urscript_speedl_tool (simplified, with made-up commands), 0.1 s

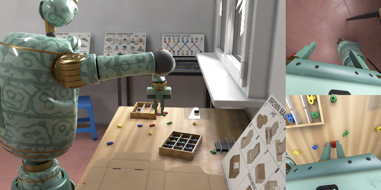R 71 510 1402, 0 100 0, 100 0 -4, 17. L -388 433 1737, 0 100 0, 57 0 -82, 110. Base. Camera 574, 0 29 96, 100 1 0

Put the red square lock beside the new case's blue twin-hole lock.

right: speedl(in_tool([0.161, -0.083, 0.001, -0.01, -0.02, -1.40]), a=5)
right: rq_move(221)
left: speedl(in_tool([-0.024, -0.033, 0.025, 0.00, 0.00, 0.00]), a=5)
left: rq_move(0)
set_base([0.000, 0.000, 0.00])
